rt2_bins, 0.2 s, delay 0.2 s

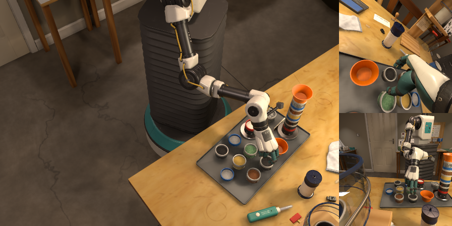R 525 -467 827, 0 1 -100, 75 -66 -1, 67, tips 15 6 124, 24 88 126, 6 88 125, -10 40 66, -22 39 59. Base. Camera 524 -1347 2257, -25 52 -82, 92 39 -3

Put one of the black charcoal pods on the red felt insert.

0 130 126 127 128 128 128 76 128 128 128 128 128 128 128 128 128 128 128 128 128 128 128 128 128 128
